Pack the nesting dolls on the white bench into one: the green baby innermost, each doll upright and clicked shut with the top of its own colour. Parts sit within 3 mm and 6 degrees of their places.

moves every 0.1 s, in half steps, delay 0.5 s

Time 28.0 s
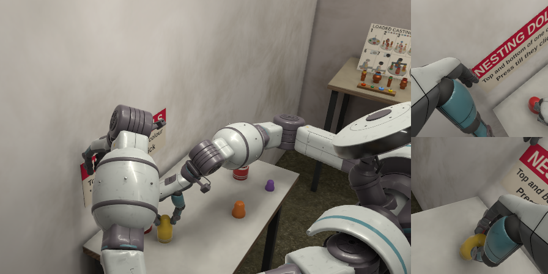C531 R478734515498600499400498500027t521533653i530580655m506581654e582700600 L441684498500600500577500437119t522514652i530370654m506370654e474687382

R543432557500508500500t501509498
R553446572500508500500
R558460578499508498500
R560468582501508497500
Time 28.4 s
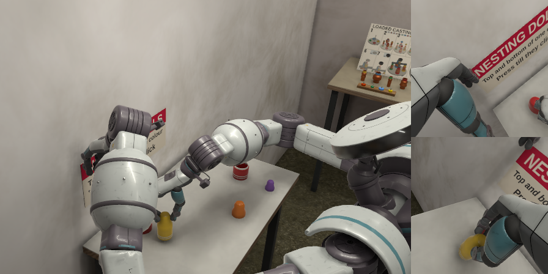C531 R478729516499600499400499501028t521533653i530581655m505581654e582698600 L440685498500600500577500437119t522514652i530370654m506370654e474687383

R563472583501508497500
R563478583499510498500
R563484585499510498500
R562486586502508499500
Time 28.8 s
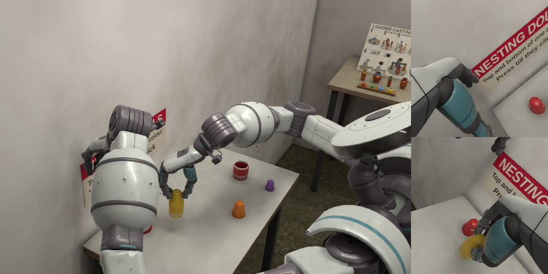C531 R488716529498600499400498506028t521533653i530581655m505581654e591690607 L441684498500600500577500437119t522514652i530370654m506370654e474687382

R562488586502508499500
R563490583499508498500
R563494585499508498500
R563496585500510500500
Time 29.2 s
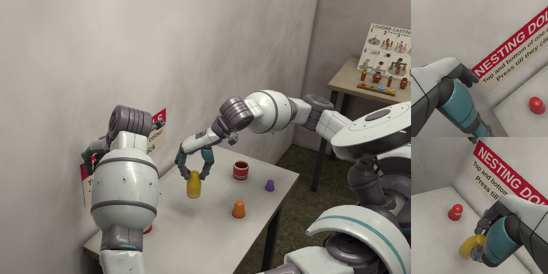C531 R501710547499600499401499513028t521533653i530581655m505581654e609688617 L441684498500600500577500437119t522514652i530370654m506370654e474687382

R563498585500510500500
R563502583501508497500
R562502586501508497500
R562506586499510498500e592496497
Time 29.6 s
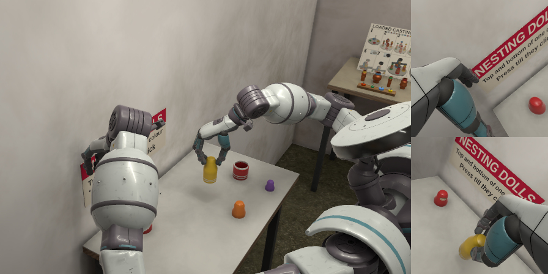C531 R515708565499600499402499519028t521533653i530581655m505581654e630688623 L441684498500600500577500437119t522514652i530370654m506370654e474687382

R563510583500510500500e595496494
R556514575502508499500e585498492
R548518561502506499500
R533520544
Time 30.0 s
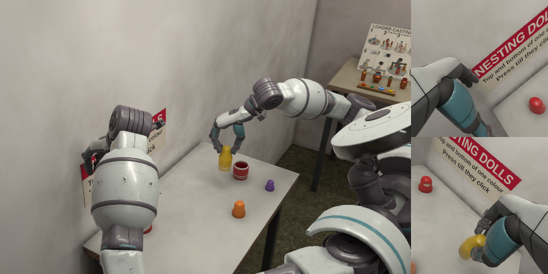C531 R529708584499600499403499525028t521533653i530581655m505581654e651689625 L441684498500600500577500437119t522514652i530370654m506370654e474687382

R518522527499504498500
R506514513
R502504504
hold
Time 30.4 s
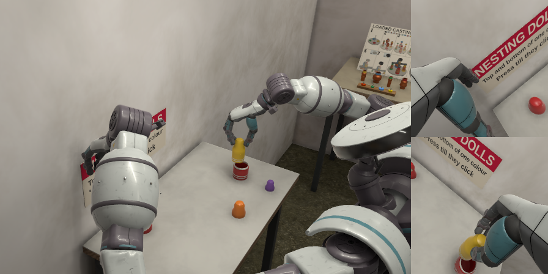C531 R542711601499600499405500532028t521533653i530581655m505581654e671689624 L441684498500600500577500437119t522514652i530370654m506370654e474687383

hold
R500508500503500501500
R499516498504500503500
R501518497
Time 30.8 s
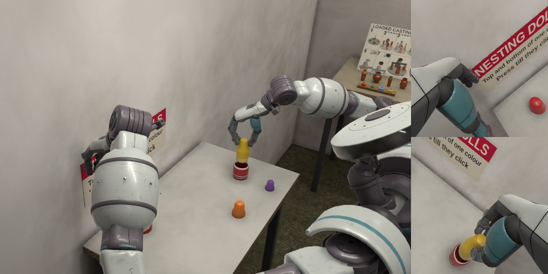C531 R545714606500600499406500534028t521533653i530581655m505581654e678690623 L441684498500600500577500437119t522514652i530370654m506370654e474687382

R502518499
R500518500
R500522500
R500528500
R500534500
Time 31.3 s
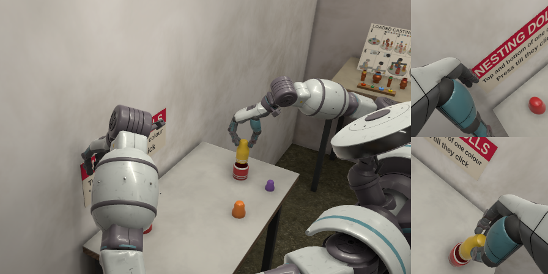C531 R545716606499600500406499534028t521533653i530581655m505581654e679690623 L441684498500600500577500437119t522514652i530370654m506370654e474687383

R499534498
R500534500
R500536500
R500534500
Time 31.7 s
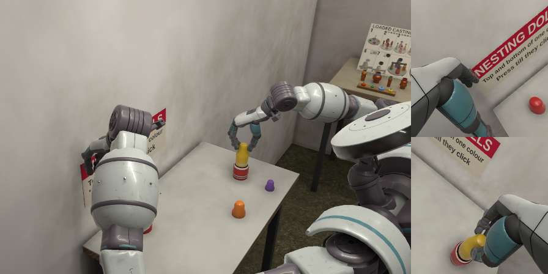C531 R545720606499600501406499534028t521533653i530581655m505581654e680692623 L441684498500600500577500437119t522514652i530370654m506370654e474687383

R500522500
hold
hold
hold
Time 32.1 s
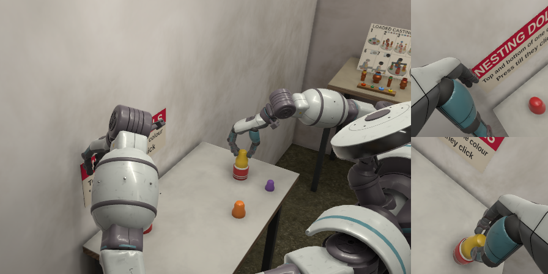C531 R545728606499600501406499534028t521533653i530581655m505581654e681694622 L441684498500600500577500437119t522514652i530370654m506370654e474687383

R500502500t501505499i500497499m500498499
Rt499500500i500499500m500499500
R500502500t500499500i500501500m500501500
hold
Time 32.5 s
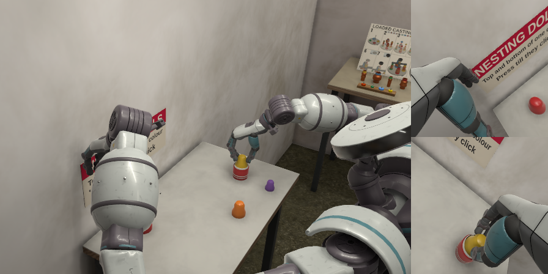C531 R545732606499600501406499534028t521533653i530581655m505581654e682696622 L441684498500600500577500437119t522514652i530370654m506370654e474687383

Rt500499500i500501500m500502500
Rt500499500i500501500
R500494500t500495500i500506500m500506500
R500484500t500492500i500511500m500509500
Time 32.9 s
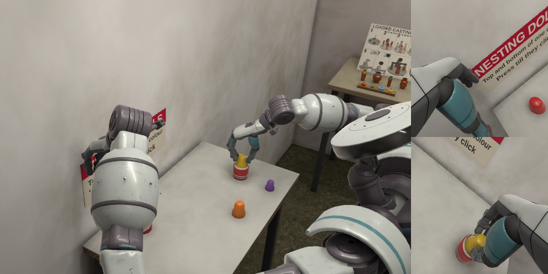C531 R545733606499600501406499534030t521531653i530581655m505581654e682696622 L441684498500600500577500437119t522514652i530370654m506370654e474687383

R500470500t500490500i500512500m500511500e496484502
R498460496t500490500i499511500m500511500
R480458481502498499500
R457462461500494500500i500503500m501504500
R434474441500492500500t501499500
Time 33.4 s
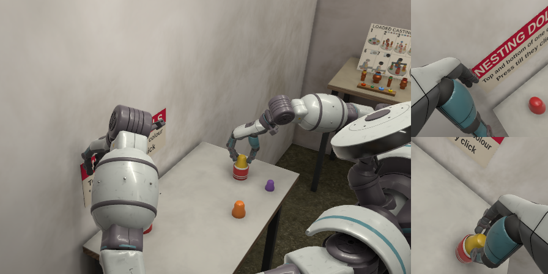C531 R545732606499600501406499534035t521530653i530584655m505585654e682696622 L441684498500600500577500437119t522514652i530370654m506370654e474687383

R421482429500490500500e397500512
R416490423500490500500e388500508
R416492423500490500500e385502502
R417496425500492500500e387504497
